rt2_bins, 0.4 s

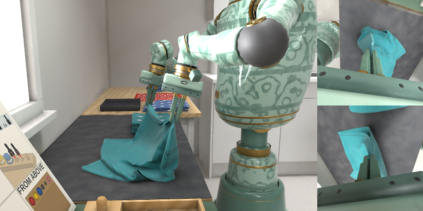R 400 -74 962, 25 6 -97, -96 -11 -26, 3. L 332 241 977, 24 6 -97, 97 -6 24, 4. Base. Camera 415 1065 1180, -5 -98 -20, -100 5 -1

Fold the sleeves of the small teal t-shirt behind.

0 151 137 154 130 119 130 254 149 136 151 129 119 131 253 128 128 128
